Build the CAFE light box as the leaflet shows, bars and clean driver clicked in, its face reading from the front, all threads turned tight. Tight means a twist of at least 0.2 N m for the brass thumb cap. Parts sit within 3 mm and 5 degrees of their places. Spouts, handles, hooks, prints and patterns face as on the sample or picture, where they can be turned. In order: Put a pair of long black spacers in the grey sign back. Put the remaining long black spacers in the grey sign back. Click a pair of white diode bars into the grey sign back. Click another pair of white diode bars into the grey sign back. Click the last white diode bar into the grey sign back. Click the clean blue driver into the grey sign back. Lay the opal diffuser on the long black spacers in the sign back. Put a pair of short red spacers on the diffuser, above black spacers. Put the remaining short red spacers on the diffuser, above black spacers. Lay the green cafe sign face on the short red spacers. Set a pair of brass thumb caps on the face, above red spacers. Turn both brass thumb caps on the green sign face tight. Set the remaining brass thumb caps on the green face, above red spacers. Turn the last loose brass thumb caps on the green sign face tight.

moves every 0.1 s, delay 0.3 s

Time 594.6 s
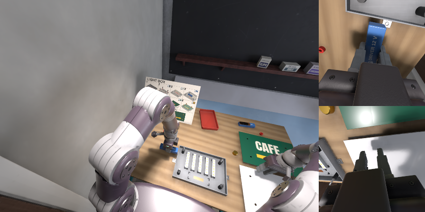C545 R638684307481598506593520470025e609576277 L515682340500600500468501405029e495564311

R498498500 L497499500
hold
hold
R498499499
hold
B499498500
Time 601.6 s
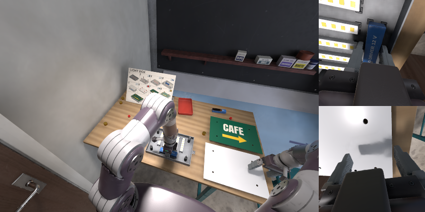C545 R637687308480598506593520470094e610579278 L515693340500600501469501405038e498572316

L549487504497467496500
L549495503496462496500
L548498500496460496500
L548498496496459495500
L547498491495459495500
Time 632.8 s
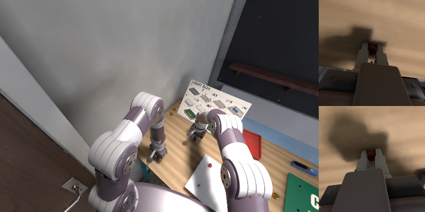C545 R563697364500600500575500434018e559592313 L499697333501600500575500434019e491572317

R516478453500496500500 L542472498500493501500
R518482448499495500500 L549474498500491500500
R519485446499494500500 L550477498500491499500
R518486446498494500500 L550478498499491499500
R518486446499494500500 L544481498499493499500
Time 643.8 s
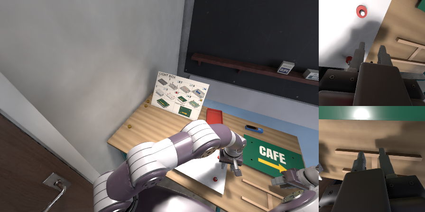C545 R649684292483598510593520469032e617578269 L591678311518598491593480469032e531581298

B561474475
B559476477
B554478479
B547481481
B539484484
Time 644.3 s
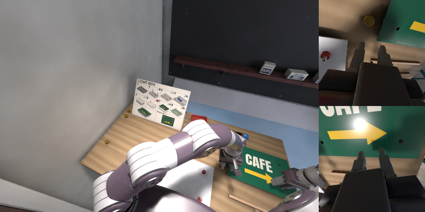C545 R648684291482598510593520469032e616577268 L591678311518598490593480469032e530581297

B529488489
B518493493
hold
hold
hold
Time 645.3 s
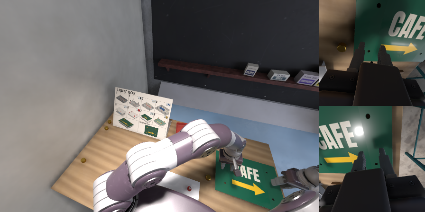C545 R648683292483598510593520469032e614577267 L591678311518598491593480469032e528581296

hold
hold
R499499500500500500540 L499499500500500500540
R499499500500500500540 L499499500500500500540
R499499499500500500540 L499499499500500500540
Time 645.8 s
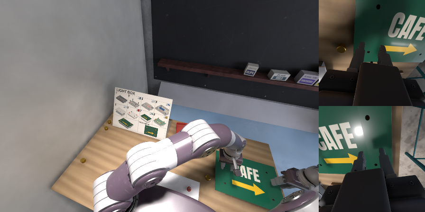C545 R648684292483598510593520469032e614577267 L591678311518598490593480469032e528581295

R499498499500500500532 L498499499500500500529
hold
hold
hold
R500506500499500500500 L500509502501500499500
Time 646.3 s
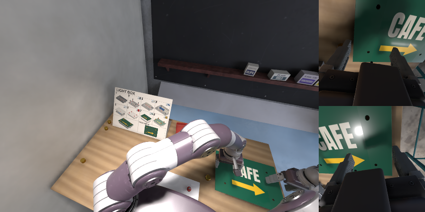C545 R648684292482598510593520469094e614577267 L591678311518598490593480469094e528581295

R501515502497500501500 L502524506503500498500
R501519502497500501500 L502531506504500498500
R501517501 L501528504
R499514499 L498521500
R498511499 L498516499
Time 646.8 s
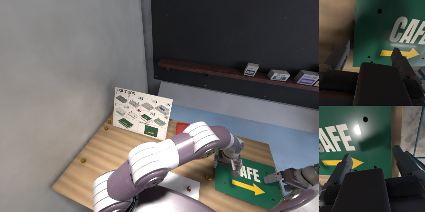C545 R649689292481598507593520469094e616582269 L592686313519598493593480468094e530586296

R496508500 L501509498
R493504502 L505504497
R491501502 L507501497
R490499502 L507500497
R492499501 L505499497
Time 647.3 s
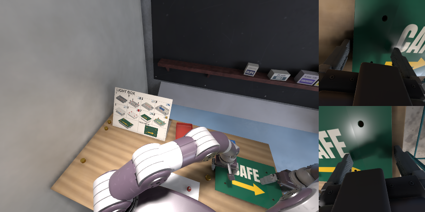C545 R648695293481598507593520469094e617586270 L593694313520598494593480468094e532592296

R492500500
R492500500 L506497498
hold
hold
R491495500 L506492498
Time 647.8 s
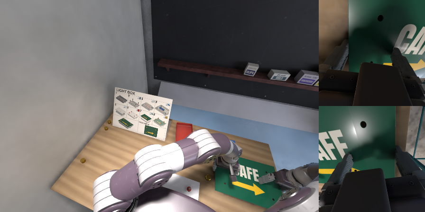C545 R647695293483598506593518469094e616585270 L593695312517598494593482468094e533594296

R491488501 L505485499
R484482504 L498478502
R472480509500500503500 L487475507
R461482514 L475477513
R453486517 L467481517
R450489519 L464485518
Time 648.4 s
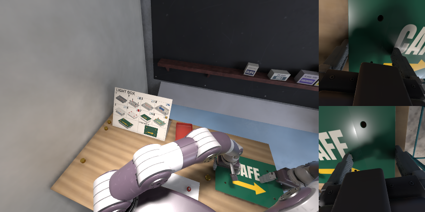C545 R645689294484598506593518469094e612579271 L591690313517598495593482468094e529587296

R449491520 L463487519
R449492520 L462488519
R448492519500501503500 L462489519500501498500
R448492519 L462489519
R448492519 L462489519
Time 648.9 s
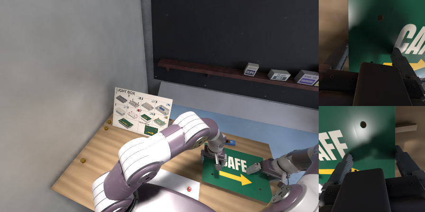C545 R625683304484598506593517469094e600570276 L571683322518598494593481468094e518575302

R448492520 L462489519
R449491520 L462489518
R449491520 L462489518
R449491519 L462489519
R452492518 L465491517
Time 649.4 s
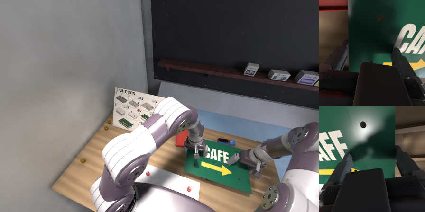C545 R603679314484599506593517468094e586564282 L549679333518598494593481468094e505568307

R457493516 L470492515
R465494513 L478493511
R473495509 L486494507
R482497505 L495496503
L501497500
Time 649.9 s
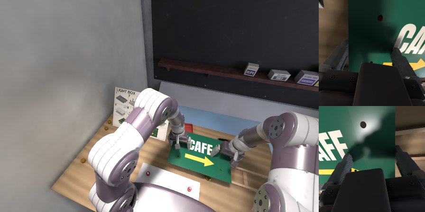C545 R583676323484598506593517468094e575561285 L529675342518598494593481467094e493564311

R492499501
hold
hold
B496500500
B487500500
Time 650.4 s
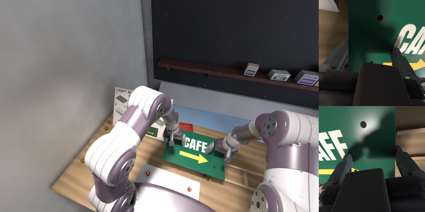C545 R578675325483598506593518468094e573560286 L525675344518598494593481467094e492563311

B475500500
B462500500
B451500500
B443501500
B437501500
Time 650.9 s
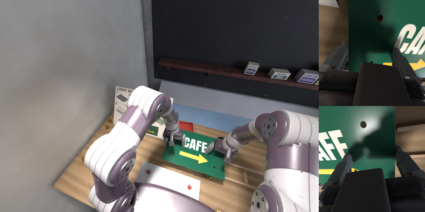C545 R578675324483598506593518468094e572560281 L524675343517598494593482467094e490563307

B434500500
B434500500
B437500500
R494499502 B442501500
B450501500
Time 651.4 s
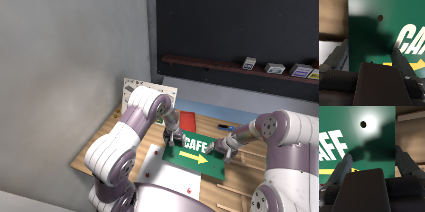C545 R579675325483598507593518468094e572560282 L525675344518598494593482467094e491563308

B460500500
B471500500
B484500500
hold
hold
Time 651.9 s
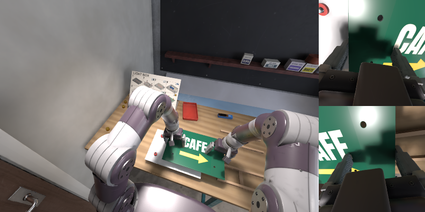C545 R579674326483598507593518468094e574561286 L525674345518598495593482467094e492563312

hold
hold
hold
hold
hold
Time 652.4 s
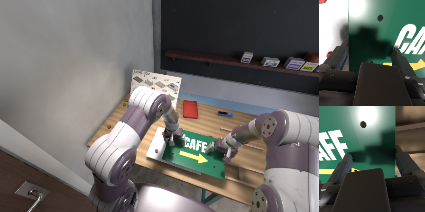C545 R578675325483598506593518468094e573560285 L524675344517598494593482467094e491563311

hold
R488500504 L500499501
R481501506 L494500503
R473502509 L485501506
R466504512 L479503509
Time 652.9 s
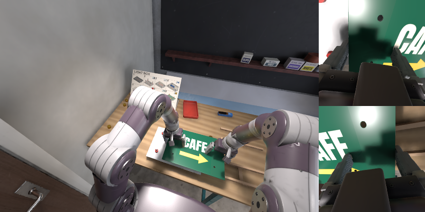C545 R578675325483598506593518468094e573561286 L524675344517598494593482467094e491563312

R461505514 L474504511500499498500
R459505516500499502500 L471505512
R461504515 L473504510
R466503512 L478504508
R474502509 L486502505
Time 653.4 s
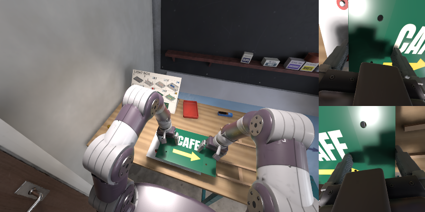C545 R566677331484598506593518468094e565563291 L512677349517598494593482468094e484564316

R481501507 L493501503
R487499505 L500500500
hold
hold
L506498497
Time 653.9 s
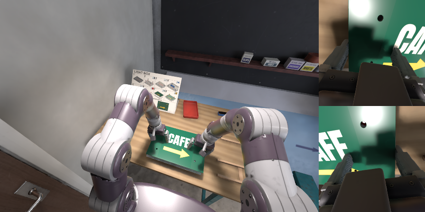C545 R555680335484599506593517468094e560565294 L501679354517598495593482468094e480566318

hold
R496500502 L508500497
R498501502 L510501497
R497501502501500503500 L510502497
R495501501 L508502497
R494502501 L506502497
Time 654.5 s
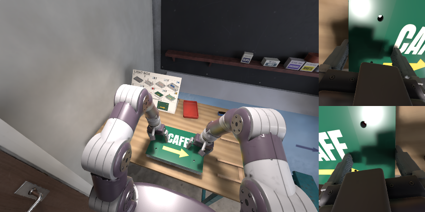C545 R555680336484598506593517468094e561565294 L501680354517598495593482468094e480566319

R494502501 L506502497
R494503502 L506503497
R494503502 L506504497
R494502501
hold
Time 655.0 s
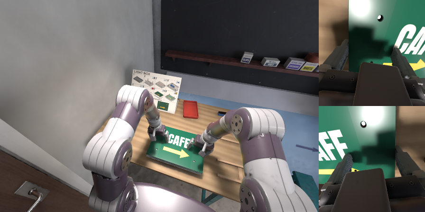C545 R556682335483598506593518468094e561566295 L502682354517598495593482468094e481567320

hold
hold
R494500502 L506501496
R494502502 L506503496
R494504502 L506505497
R494504502 L506505497
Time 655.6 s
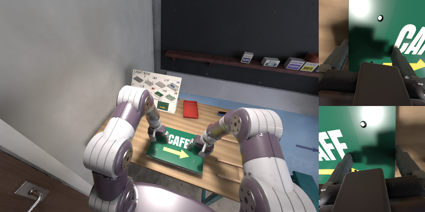C545 R556683335483598506593518468094e561567295 L502683354517598495593482468094e481568320

hold
R494499501
hold
hold
R498499500 L503499498
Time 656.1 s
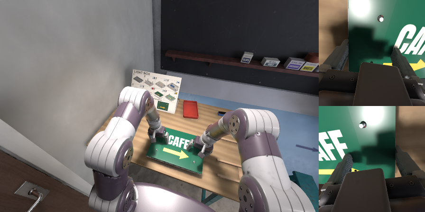C545 R556685335483598506593518468094e561569296 L502685354517598495593482468094e481570321

R501499499 L499499499
R505499498 L496499500
R507497498 L494497501500499499500
R505488501500499500500 L496489500500496500500
R502479508500497499500 L500481497499490501500
R502478525500491495500 L504482494497478504500
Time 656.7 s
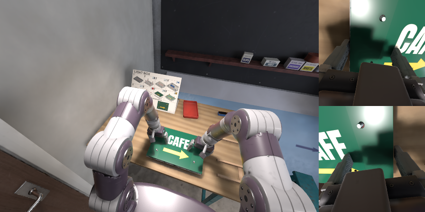C545 R557685335481598507593520468094e563569296 L500685355519598495593481468094e479570321

R503483543499484491500 L507487492496468506500
R503490553498480488500 L508493493496462507500
R503494553498479488500 L507495494496461506500
R502496543499485491500 L507495492497461506500
R501497529500492495500 L507495490498461506500
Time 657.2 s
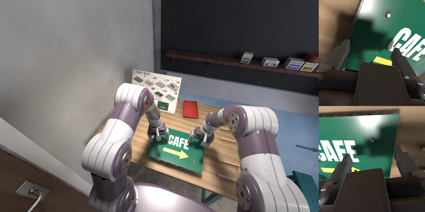C545 R559676351492600502599509488094e559570301 L502678353513599497599487511094e482563317

R500498514 L508495490499461506500
R500499504 L508496490500461505500
R500499500 L510496490500466504500
L510496489500474504500
L507497493500485502500
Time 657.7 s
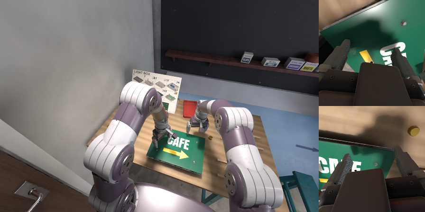C545 R560675365500600500600500503094e557578308 L506676348504600500568497573094e487560313

hold
hold
hold
B502501503
B507503511
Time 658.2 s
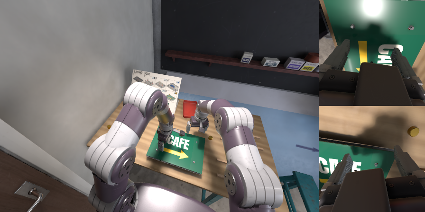C545 R560675365500600500600500502094e557578308 L509675346501600500548499588094e489560311

B514507523
B522512536
L498501501500500500500 B529517548
L498501501 B535520558
B539523567
